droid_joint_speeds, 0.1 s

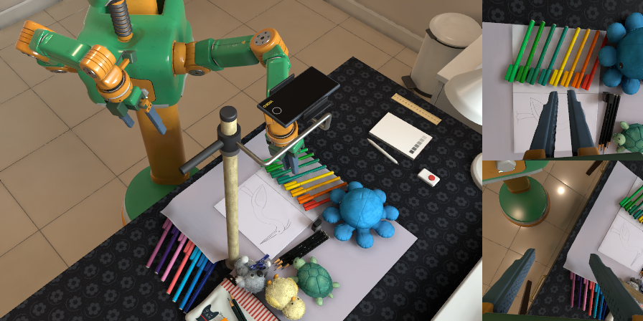R joints 142 -5 -112 62 -20 89 -99, 293 78 965, -13 23 -97, 36 92 17, 80. L joints -27 122 22 78 107 -93 -36, 331 428 860, -7 21 -98, 61 78 12, 13. Torso joints 621. Camera 1017 323 1810, -60 -2 -80, -2 100 0

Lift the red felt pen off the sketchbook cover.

[-0.12, 0.05, -0.03, 0.00, 0.09, -0.18, 0.22, 0.00, -0.49, 0.02, 0.04, -0.43, -0.20, 0.39, -0.91, 0.84, 0.000]
